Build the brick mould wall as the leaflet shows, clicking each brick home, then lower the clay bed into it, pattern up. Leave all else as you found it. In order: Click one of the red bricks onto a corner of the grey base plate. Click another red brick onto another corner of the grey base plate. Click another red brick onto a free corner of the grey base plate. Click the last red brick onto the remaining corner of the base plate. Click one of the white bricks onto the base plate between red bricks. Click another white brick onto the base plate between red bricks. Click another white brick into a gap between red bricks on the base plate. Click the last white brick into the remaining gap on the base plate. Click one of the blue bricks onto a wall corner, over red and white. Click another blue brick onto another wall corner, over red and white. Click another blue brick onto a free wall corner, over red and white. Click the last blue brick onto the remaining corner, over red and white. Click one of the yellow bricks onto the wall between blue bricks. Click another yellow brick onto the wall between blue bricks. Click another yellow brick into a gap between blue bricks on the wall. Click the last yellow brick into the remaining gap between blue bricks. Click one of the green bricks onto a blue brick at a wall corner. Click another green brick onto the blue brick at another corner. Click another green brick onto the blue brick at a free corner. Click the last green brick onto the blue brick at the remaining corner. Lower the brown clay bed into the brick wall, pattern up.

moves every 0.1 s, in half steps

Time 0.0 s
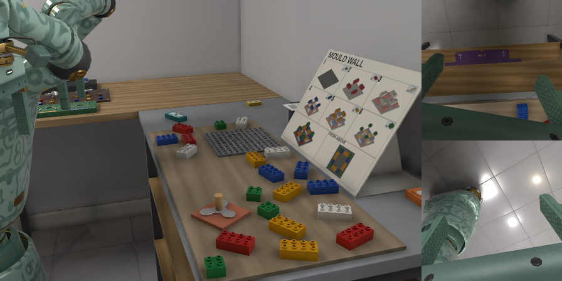C520 R416556414500600500495500400110e423532479 L409568525500600501506499600110e416508597

R498498501 L498500501
hold
B502500502
L500498500 B504499504
B506498506
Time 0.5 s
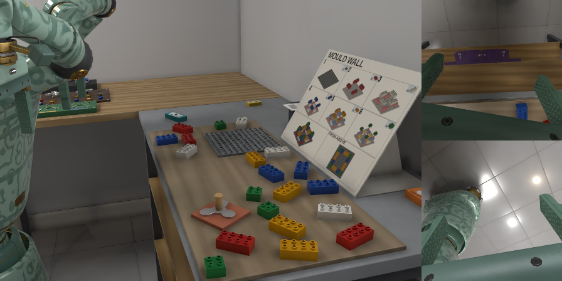C520 R418556415500600500496500400110e424532479 L410568526500600501505499600110e416508597

B508498507
B509498509
B511497511
R500500500 B513496512
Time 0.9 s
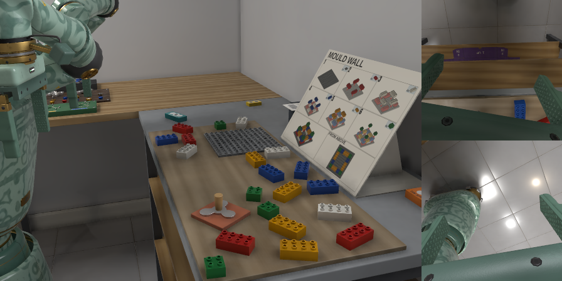C520 R425556416500600500499500400110e429532481 L414568527500600501502499600110e418508598

B515496513
B516496515
B517496517
B518496518
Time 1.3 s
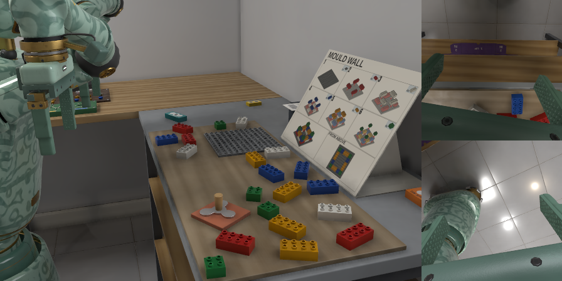C520 R437556419500600500504500400110e438532483 L420568529500600501497499600110e421508600

B520495519
B521495520
B522495520
B522495521
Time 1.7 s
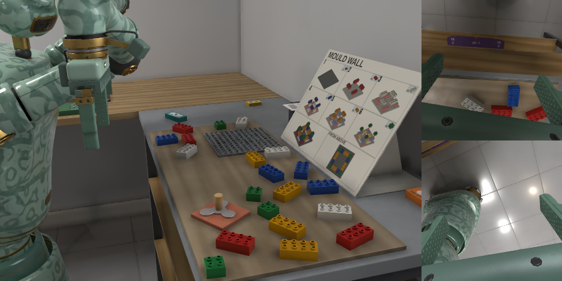C520 R452556424500600500510500400110e449532488 L429568532500600501491499600110e425508604

B523494522
B523494522
B524494522
B524494523
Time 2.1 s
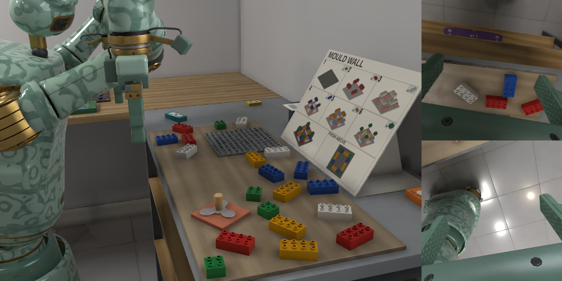C520 R468556429500600500516500401110e460532493 L438568537500600501485499599110e430508607

B523495523
B523495522
B523494522
B522494521
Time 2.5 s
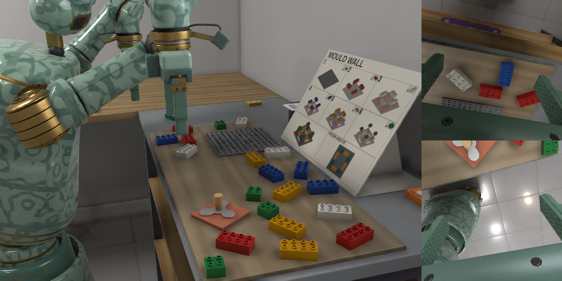C520 R484556437500600500523500403110e472532500 L446568541500600501478499598110e433508612

B522495520
B521495520
B520495519
B518495518
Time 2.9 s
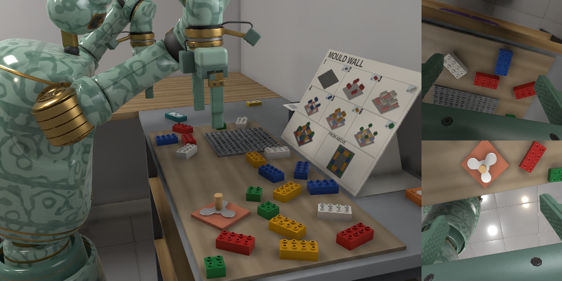C520 R497556444500600500528500404110e482532506 L454568546500600501473499596110e437508616

B517496516
B516496515
B515497514
B513497512
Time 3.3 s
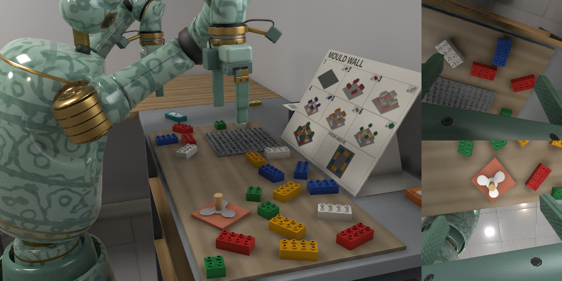C520 R507556450500600500533500405110e489532512 L459568550500600501468499595110e439508619

B511497510
B509497509
B507498508
B506499506
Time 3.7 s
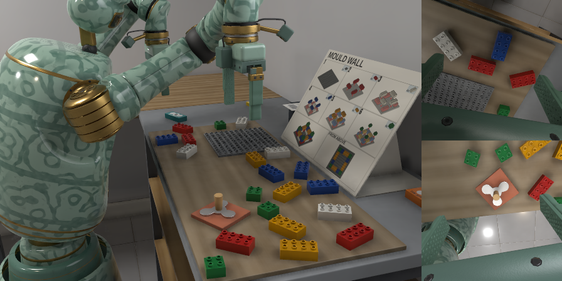C520 R512556453500600500535500406110e493532515 L462568552500600501466499594110e440508621

B504499503
hold
hold
hold
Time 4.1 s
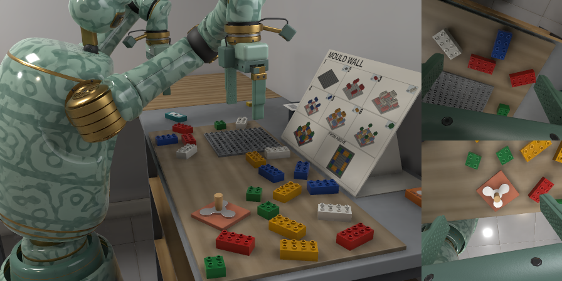C520 R513556453500600500535500406110e495532516 L462568553500600501466499594110e441508621

hold
hold
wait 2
R500500500 L500502500
R500502500e500502500 Le502496499
